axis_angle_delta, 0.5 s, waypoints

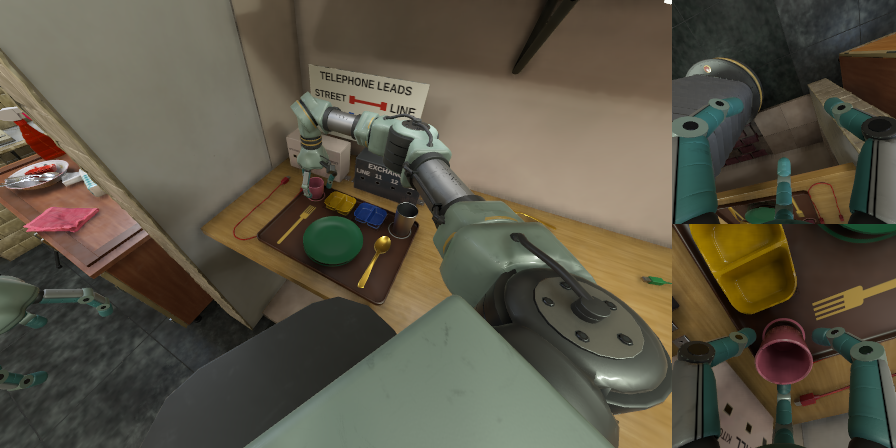R 632 -290 845, 0 0 -100, 39 92 0, 71, tips 0 -44 147, 38 22 146, -38 22 146. L 418 289 931, 0 0 -100, 77 63 -1, 101, tips 0 59 147, 51 -30 147, -51 -29 147. Base. Head -31 49. Camera 93 -40 1326, 56 -34 -75, -52 -85 0

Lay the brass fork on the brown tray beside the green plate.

right position: -4.7 -3.0 8.2; rotation: 0.71 -0.70 -0.05 0.1; gripper: 4.8; thumb: 0.0 1.2 -1.4; index: -1.0 -0.6 -1.4; middle: 1.0 -0.6 -1.4
left position: 0.0 0.0 0.0; rotation: 0.56 -0.82 -0.08 0.6; gripper: 10.2; index: 0.1 0.0 0.0; middle: -0.1 0.0 0.0
base: 0.0 0.0 0.0
head: 0.1 0.0
